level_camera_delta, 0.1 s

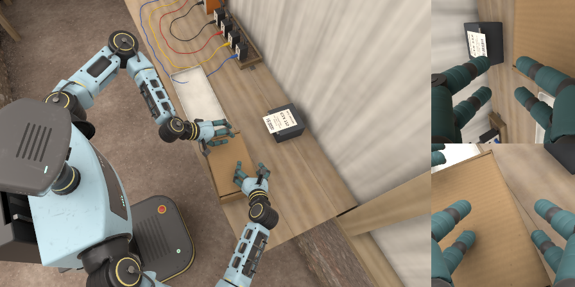R 105 1000 351, -11 53 84, 98 21 -1, 61, tips 18 -39 131, 19 38 131, -19 39 131, -19 -39 131. L 25 955 468, 79 58 21, -56 82 -15, 24, tips 18 20 131, 19 -20 131, -19 -20 131, -19 21 131. Base. Camera 1101, -1 91 41, 100 1 0

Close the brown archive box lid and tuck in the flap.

R499503498499497496501t500500500i500500500m500500500r500500500 L562511533499493502501t500500500i500500500m500500500r500500500 B500500500
